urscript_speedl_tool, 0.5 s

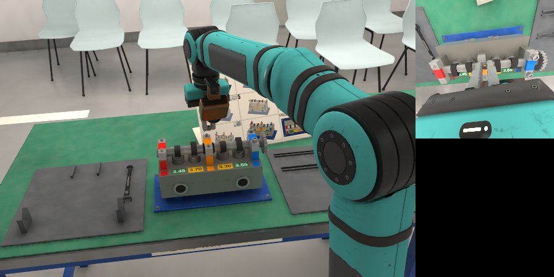R -23 522 905, 0 100 1, 97 -1 22, 12. Camera 1500, -3 53 85, 100 5 0

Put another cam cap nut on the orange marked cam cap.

speedl(in_tool([-0.001, -0.008, 0.011, 0.00, 0.00, -0.01]), a=5)
rq_move(255)
